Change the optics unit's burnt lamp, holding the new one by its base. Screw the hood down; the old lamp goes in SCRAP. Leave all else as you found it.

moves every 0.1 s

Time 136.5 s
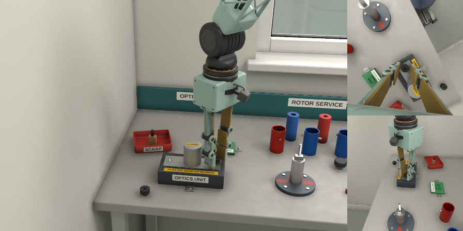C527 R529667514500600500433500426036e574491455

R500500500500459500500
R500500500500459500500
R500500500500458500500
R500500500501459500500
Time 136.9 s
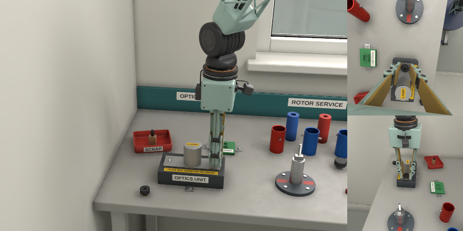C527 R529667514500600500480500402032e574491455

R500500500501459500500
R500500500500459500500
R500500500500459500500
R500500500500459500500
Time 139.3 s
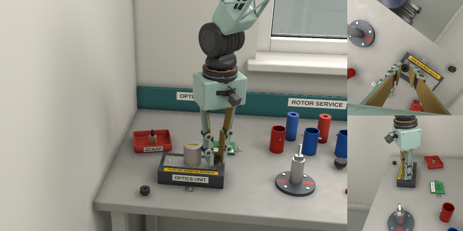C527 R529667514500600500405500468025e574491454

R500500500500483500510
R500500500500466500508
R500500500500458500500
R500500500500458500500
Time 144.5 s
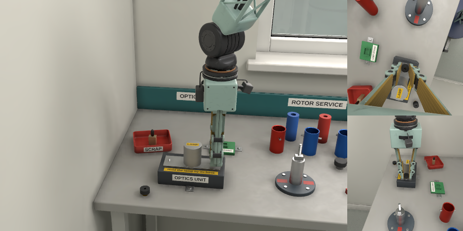C527 R529667514500600500489500401026e574491455

R500500500500541500500
R500500500500541500500
R500500500500541500500
R500500500500541500500
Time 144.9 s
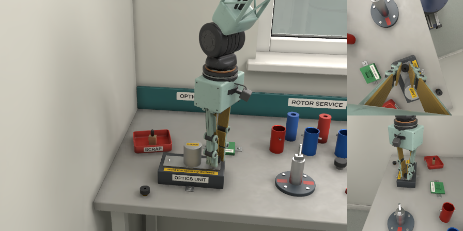C527 R529667514500600500434500425026e574491455

R500500500500541500500
R500500500500538500500
R500500500500524500500
R500500500500509500500
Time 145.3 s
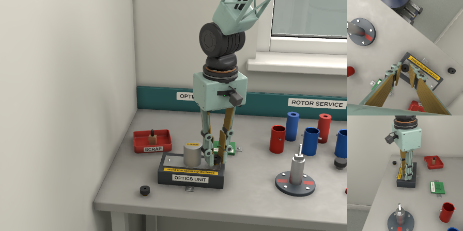C527 R529667514500600500407500464026e574491455

hold
hold
R500500500500483500510
R500500500500467500507
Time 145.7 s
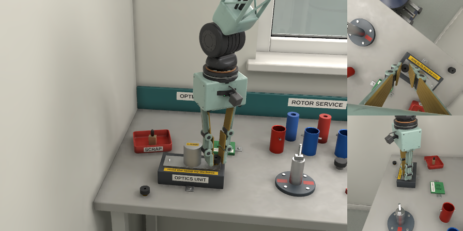C527 R529667514500600500409500459026e574491455

R500500500500459500500
R500500500501458500500
R500500500501458500500
R500500500500459500500
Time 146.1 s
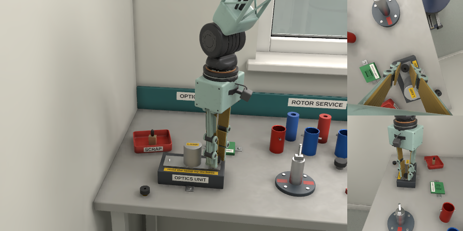C527 R529667514500600500448500414033e574491455

R500500500500459500500
R500500500500459500500
R500499500500459500500
R500500500500459500500
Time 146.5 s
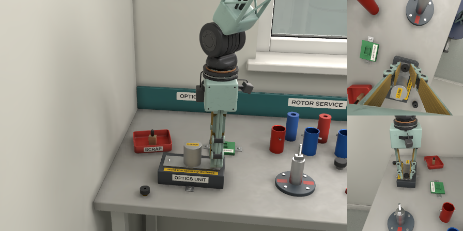C527 R529667514500600500506500400033e574491455

R500500500500459500500
R500500500500459500500
R500500500501459500500
R500500500501459500500
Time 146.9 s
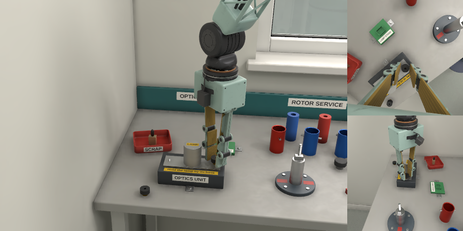C527 R529667514500600500562500421033e574491455

R500500500500477500488
R500500500500509500500
R500500500500533500500
R500500500500541500500
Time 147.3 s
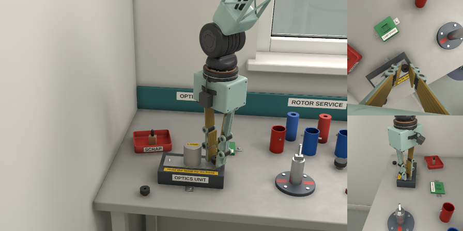C527 R529667514500600500561500421026e574491455

R500500500500542500500
R500500500500542500493
R499500500500542500504
R500500500500542500500
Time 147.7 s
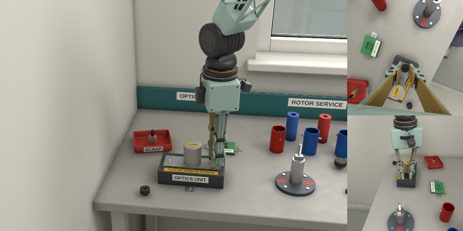C527 R529667514500600500504500400025e574491455

R500500500500541500500
R500500500500541501500
R500500500500541501500
R500500500500541500500
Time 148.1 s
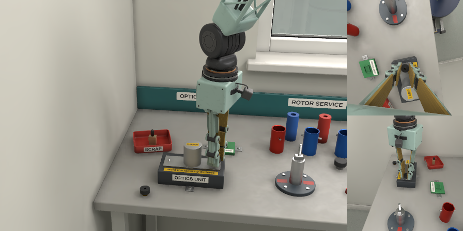C527 R529667514500600501446500416025e574491454

R499500500499541500500
R500500500499541500500
R500500500500536501510
R500500500500508500507
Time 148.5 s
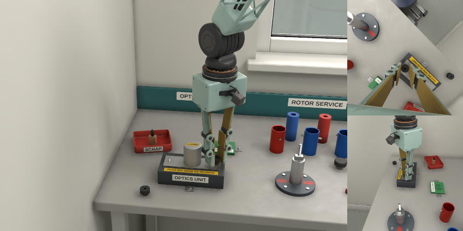C527 R529667514500600500409500459025e574491455

R500500500500477500500
R500500500500461500500
R500499500500458500500
R500500500500458500500
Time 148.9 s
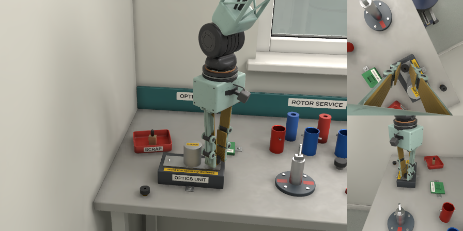C527 R529667514500600500435500424033e574491455

R500500500500458500500
R500500500500459500500
R500500500500459500500
R500500500500459500500
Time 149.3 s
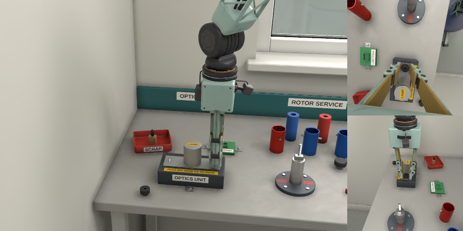C527 R529667514500600500491500400033e574491455

R500500500500459500500
R500500500500459500500
R500500500500459500500
R500500500500459500500
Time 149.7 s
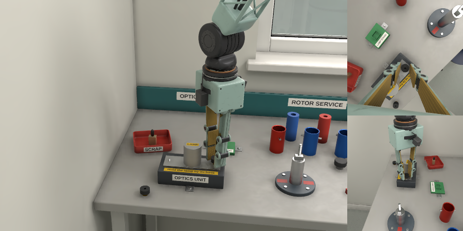C527 R529667514500600500549500413033e574491455

R500500500500459500500
R500500500500477500489
R500500500500509500500
R500500500500533500500
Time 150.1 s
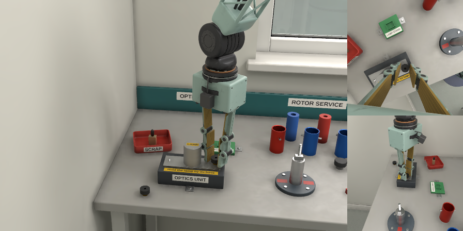C527 R529667514500600500572500430029e574491455

R500500500500541500500
R500500500500542500500
R500500500500542500500
R500500500500542500493
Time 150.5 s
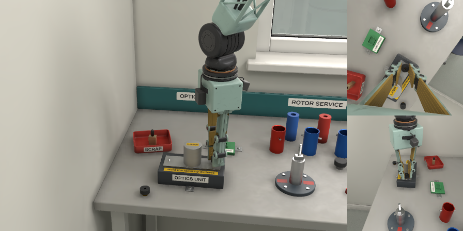C527 R529667514500600500519500402026e574491455

R500500500500541500504
R500500500500541500500
R500500500500541500500
R500500500500541500500
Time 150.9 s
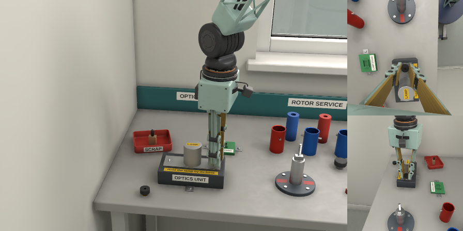C527 R529667514500600500460500408026e574491455

R500500500500541500500
R500500500500541500500
R500500500500541500500
R500500500500539500500
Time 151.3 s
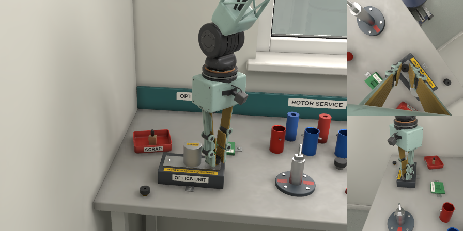C527 R529667514500600500415500447026e574491455

R500500500500525500500
hold
hold
hold
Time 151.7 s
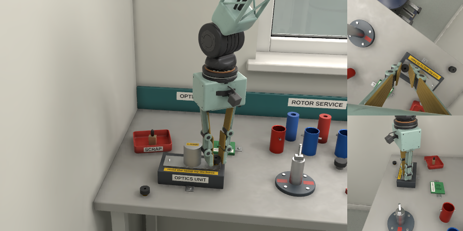C527 R529667514500600500405500467026e574491455

R500500500500483500510
R500500500500466500507
R500500500500459500500
R500500500500459500500
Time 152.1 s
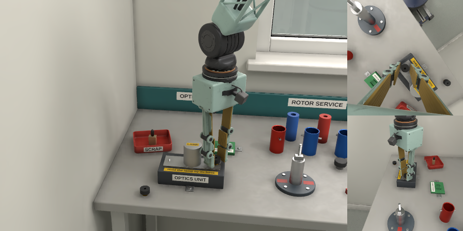C527 R529667514500600500425500434033e574491455

R500500500500459500500
R500500500500459500500
R500500500500459500500
R500500500500458500500
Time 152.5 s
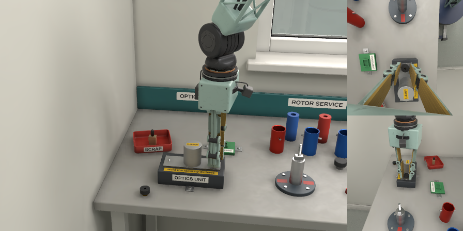C527 R529667514500600500468500405033e574491455

R500500500500458500500
R500500500500459500500
R500500500500459500500
R500500500500459500500
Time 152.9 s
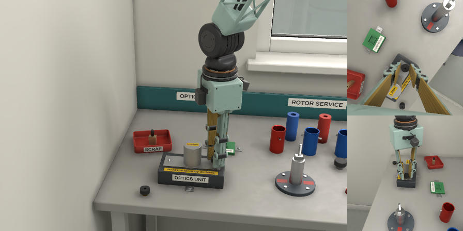C527 R529667514500600500536500407033e574491455

R500500500500459500500
R500500500500459500500
R500500500500477500488
R500500500500509500500
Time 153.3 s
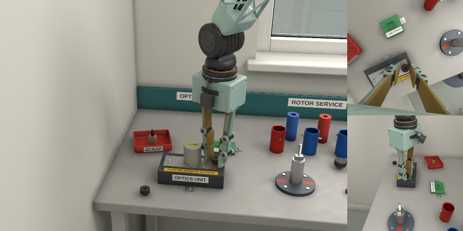C527 R529667514500600500577500436033e574491455

R500500500500533500500
R500500500500542500500
R500500500500542500500
R500500500500542500494
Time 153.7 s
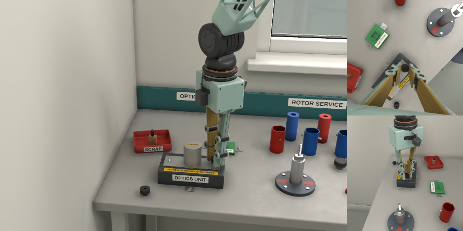C527 R529667514500600500534500406025e574491455

R500500500500542500500
R500500500500541500500
R500500500500541500500
R500500500500541500500
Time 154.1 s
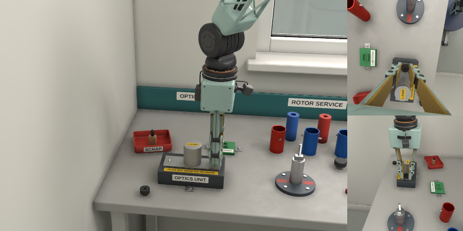C527 R529667514500600500474500403025e574491455

R500500500500541500500
R500500500500541500500
R500500500500541500500
R500500500500541500500
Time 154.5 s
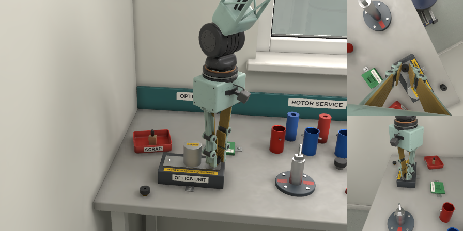C527 R529667514500600500429500430025e574491455

R500500500500536500510
R500500500500508500507
R500500500500477500500
R500500500501461500500
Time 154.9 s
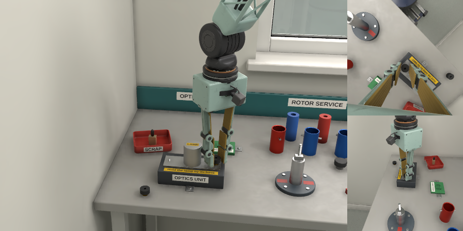C527 R529667514500600500415500447033e574491455

R500500500501458500500
R500500500500458500500
R500500500500458500500
R500500500500459500500
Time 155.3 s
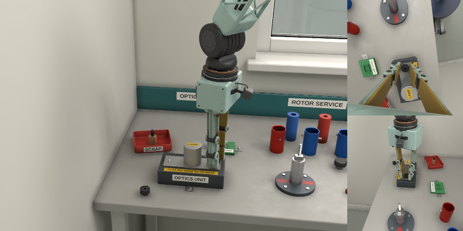C527 R529667514500600500462500408033e574491455

R500499500500459500500
R500500501500459500500
R500500500500459500500
R500500499500459500500
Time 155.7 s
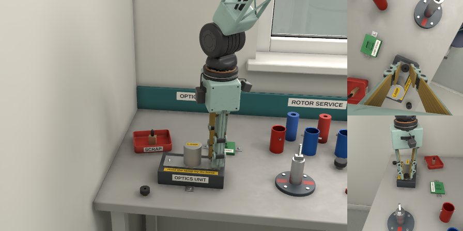C527 R529667514500600500521500402033e574491455

R500500500500459500500
R500500500500459500500
R500500500500459500500
R500500500500477500489
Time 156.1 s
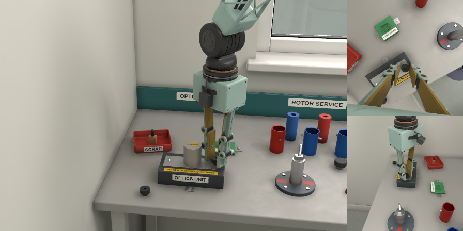C527 R529667514500600500573500431033e574491455

R500500500500509500500
R500500500500533500500
R500500500500541500500
R500500500500542500500
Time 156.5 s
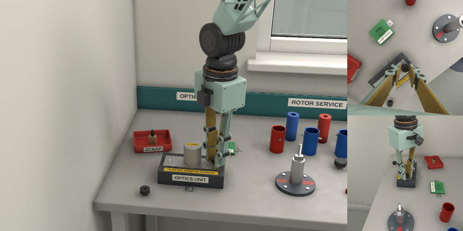C527 R529667514500600500548500412026e574491455

R500500500500542500492
R500500500500542500500
R500500500500541500500
R500500500500541500504
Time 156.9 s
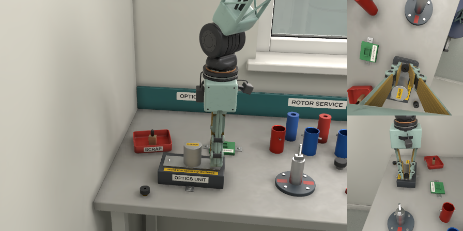C527 R529667514500600500496500400026e574491455

R500500500500541500500
R500500500500541500500
R500500500500541500500
R500500500500541500500
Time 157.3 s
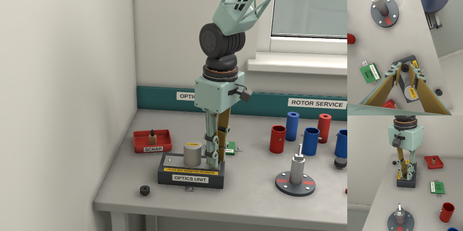C527 R529667514500600500434500425026e574491455

R500500500500541500500
R500500500500539500500
R500500500500525500500
hold
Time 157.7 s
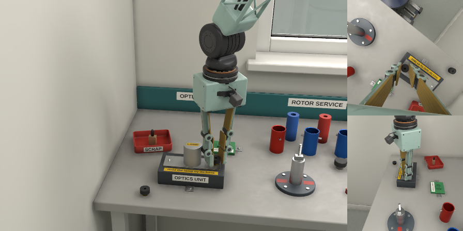C527 R529667514500600500406500466026e574491455

hold
hold
R500500500500483500510
R500500500500466500506
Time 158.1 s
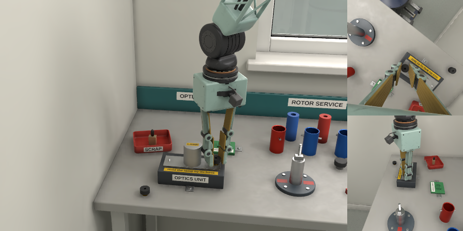C527 R529667514500600500409500459027e574491455

R500500500500459500500
R500500500500459500500
R500500500500459500500
R500500500500459500500
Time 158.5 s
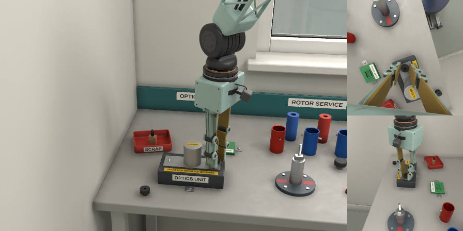C527 R529667514500600500448500415032e574491455

R500500500500458500500
R500500500500458500500
R500500500500459500500
R500500500501459500500
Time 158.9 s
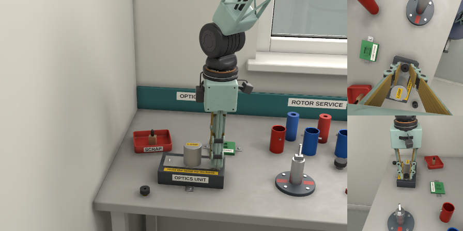C527 R529667514500600500506500400032e574491455

R500500500501459500500
R500500500500459500500
R500500500500459500500
R500500500500459500500
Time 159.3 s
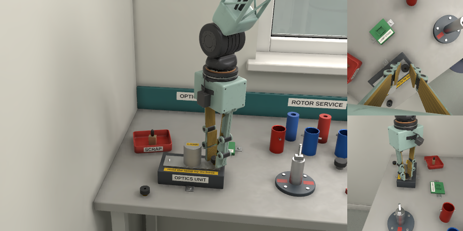C527 R529667514500600500556500417033e574491455

R500500500500477500489
R500500500500509500500
R500500500500533500500
R500500500500541500500
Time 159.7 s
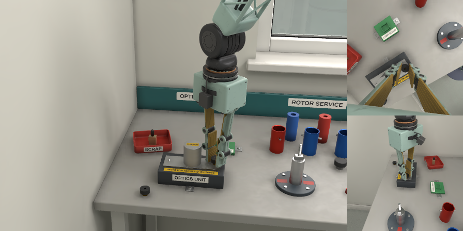C527 R529668514500600500561500421025e574491455

R500500500500542500500
R500500500500542500495
R500500500500542500500
R500500500500541500500
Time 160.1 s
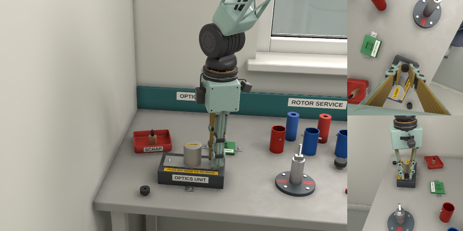C527 R529668514500600500504500400025e574491455

R500500500500541500500
R500500500500541500500
R500500500500541500500
R500500500500541500500
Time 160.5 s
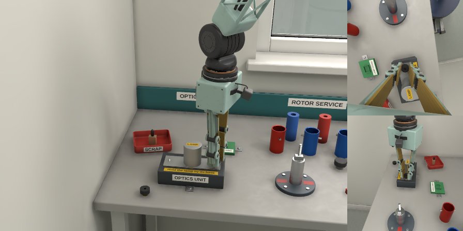C527 R529668514500600500447500415025e574491455

R500500500500542500500
R500500500500542500500
R500500500500536500510
R500500500500507500508
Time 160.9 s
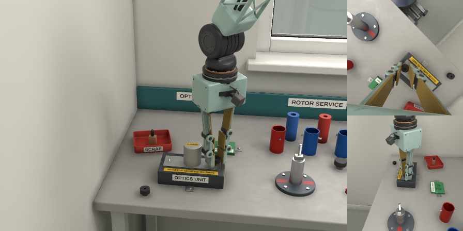C527 R529668514500600500409500459025e574491455

R500500500500477500500
R500500500500461500500
R500500500500458500500
R500500500500458500500
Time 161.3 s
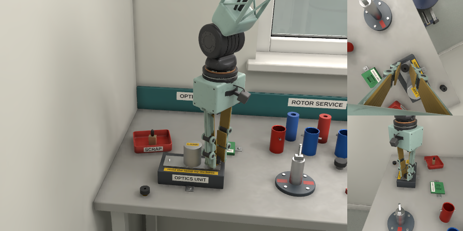C527 R529668514500600500435500424033e574491455

R500500500500458500500
R500500500500459500500
R500500500500459500500
R500500500500459500500
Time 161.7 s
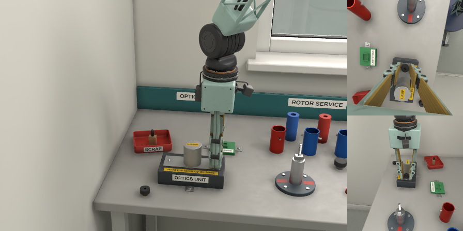C527 R529668514500600500491500400033e574491455

R500500500500459500500
R500500500500459500500
R500500500500458500500
R500500500500459500500
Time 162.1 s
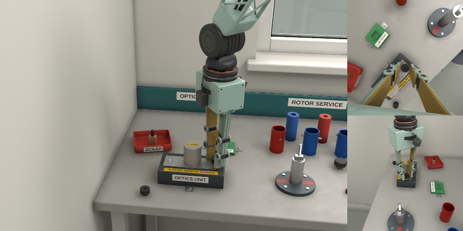C527 R529668514500600500549500413033e574491455

R500500500500459500500
R500500500500477500488
R500500500500509500500
R500500500500533500500
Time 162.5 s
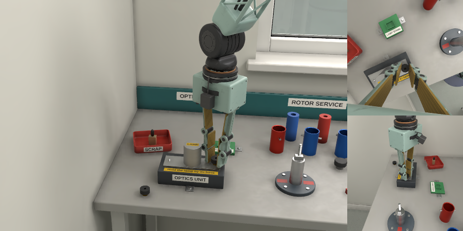C527 R529668514500600500572500430027e574491455

R500500500500541500500
R500500500500542500500
R500500500500542500492
R500500500500542500500
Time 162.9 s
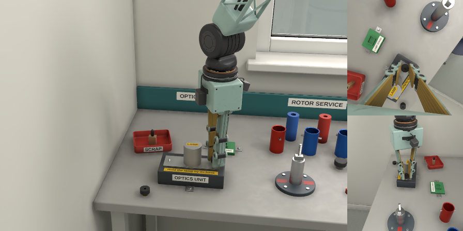C527 R529668514500600500519500402026e574491455

R500500500500541500500
R500500500500541500500
R500500500500541500500
R500500500500542500500
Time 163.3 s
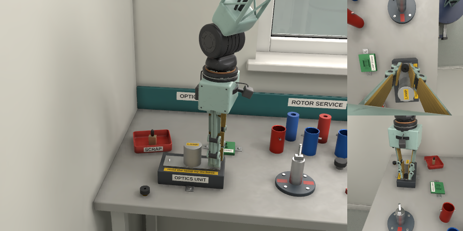C527 R529668514500600500460500408026e574491455

R500500500500542500500
R500500500500541500500
R500500500500541500500
R500500500500538500500
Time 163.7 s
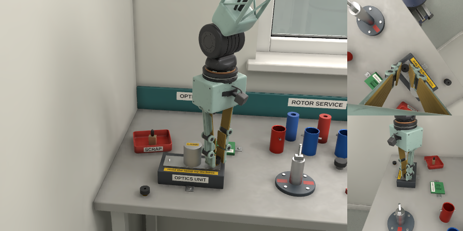C527 R529668514500600500415500448026e574491455

R500500500500525500500
hold
hold
hold
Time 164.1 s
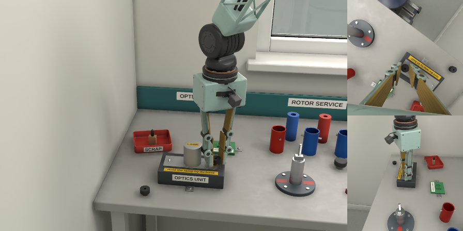C527 R529668514500600500405500468026e574491455

R500500500500483500510
R500500500500466500506
R500500500500459500500
R500500500500458500500
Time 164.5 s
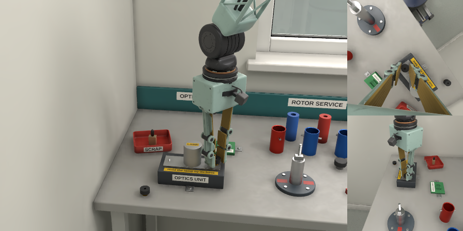C527 R529668514500600500425500434033e574491455

R500500500500458500500
R500500500500459500500
R500500500500459500500
R500500500500459500500
